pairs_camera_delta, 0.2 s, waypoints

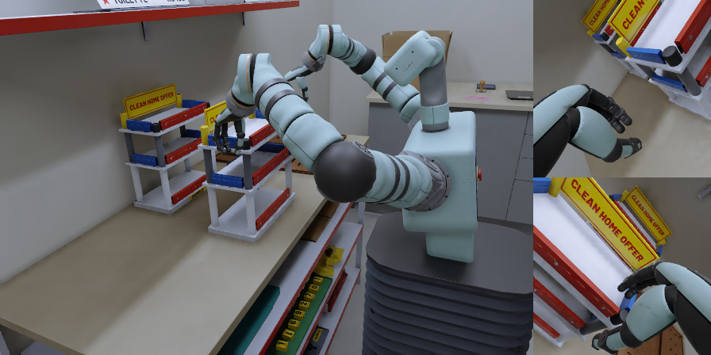R 78 -222 1182, 2 91 42, -90 -17 40, 60, tips 13 3 105, 18 75 106, 3 75 105. L -78 -62 903, 5 91 40, 76 23 -61, 18, tips 13 -24 104, 17 -55 105, 3 -54 105. Base. Camera 1507, -5 -91 -40

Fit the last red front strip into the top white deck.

R: position x=+49 y=-39 z=+37 rotation rx=-0.1 ry=+0.2 rz=-0.7 grip=-1 thumb thumb_x=+0 thumb_y=+1 thumb_z=+0 index index_x=+0 index_y=+0 index_z=+0 middle middle_x=+0 middle_y=+0 middle_z=+0 | L: position x=-1 y=+0 z=-1 grip=-1 thumb thumb_x=+0 thumb_y=+0 thumb_z=+0 index index_x=+0 index_y=+0 index_z=+0 middle middle_x=+0 middle_y=+1 middle_z=+0 | base forward=+0 left=+0 turn_left=+0.0
